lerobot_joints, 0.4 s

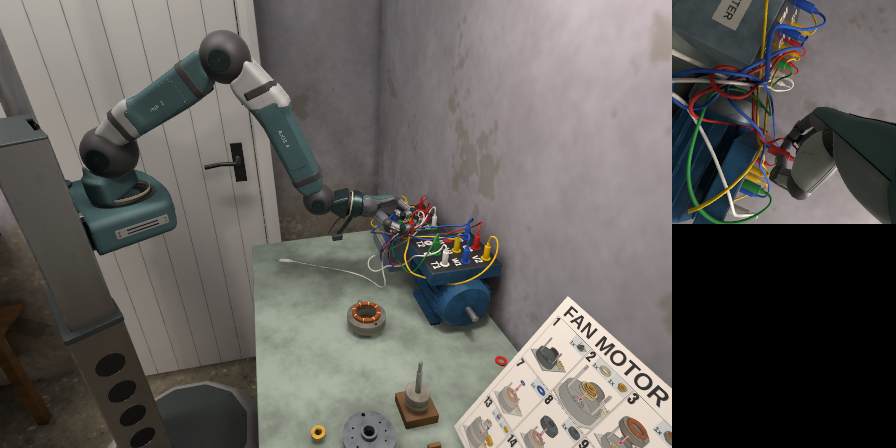R joints 41 51 107 -58 -75, 552 -473 193, 18 -94 -29, 98 16 10, 0, tips 18 35 106, 19 55 108, 6 45 63. Torso joints 754. Base. Camera -112 -967 657, 56 67 -49, 75 -66 -3
{"j1.pos": 41.5, "j2.pos": 51.0, "j3.pos": 106.9, "j4.pos": -57.8, "j5.pos": -74.7, "grip.pos": 0, "thumb_x.pos": 18.0, "thumb_y.pos": 34.8, "thumb_z.pos": 106.3, "index_x.pos": 19.4, "index_y.pos": 55.1, "index_z.pos": 107.7, "middle_x.pos": 6.4, "middle_y.pos": 45.2, "middle_z.pos": 62.8, "t1.pos": 754.3, "forward.pos": 0.0, "left.pos": 0.0, "turn_left.pos": 0.0}

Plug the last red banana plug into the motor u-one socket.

{"j1.pos": 42.0, "j2.pos": 50.5, "j3.pos": 101.2, "j4.pos": -51.6, "j5.pos": -74.8, "grip.pos": 0, "thumb_x.pos": 19.7, "thumb_y.pos": 51.6, "thumb_z.pos": 96.3, "index_x.pos": 21.7, "index_y.pos": 39.2, "index_z.pos": 97.5, "middle_x.pos": 6.5, "middle_y.pos": 44.5, "middle_z.pos": 62.4, "t1.pos": 754.2, "forward.pos": 0.0, "left.pos": 0.0, "turn_left.pos": 0.0}
